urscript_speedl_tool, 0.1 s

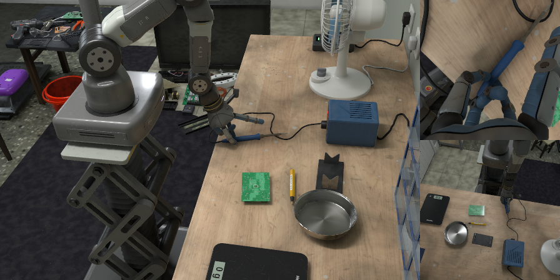R 11 887 1120, 37 93 1, 2 0 -100, 11, tips 0 -8 121, 100 0 104, 0 16 126, 17 0 79. Camera 902, -4 62 78, 100 7 0

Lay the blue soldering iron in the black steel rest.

speedl(in_tool([0.066, 0.010, -0.074, 0.00, 0.00, 0.00]), a=5)
rq_move(255)
set_thumb([0.000, 0.000, 0.000])
set_index([0.000, 0.000, 0.000])
set_middle([0.000, 0.000, 0.000])
set_ring([0.000, 0.000, 0.000])
